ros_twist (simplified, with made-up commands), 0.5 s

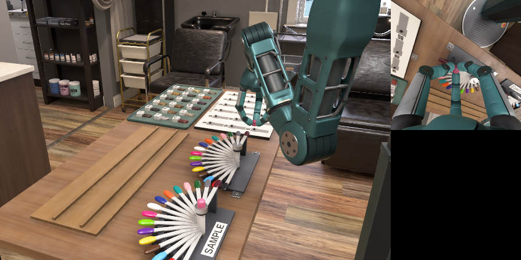R 207 -274 1020, 0 -1 -100, 13 99 -1, 10, tips 0 -12 152, 11 6 152, -13 8 151. Base. Camera 208 641 1401, 16 -90 -42, -98 -18 0

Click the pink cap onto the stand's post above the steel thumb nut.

twist: {linear: {x: 0.070, y: 0.139, z: -0.007}, angular: {x: 0.00, y: 0.00, z: 0.43}}
gripper: {position: 0.000}
thumb: {thumb_x: 0.000, thumb_y: 0.000, thumb_z: 0.000}
index: {index_x: 0.000, index_y: 0.000, index_z: 0.000}
middle: {middle_x: 0.000, middle_y: 0.000, middle_z: 0.000}
cmd_vel: {linear: {x: 0.000, y: 0.000}, angular: {z: 0.000}}
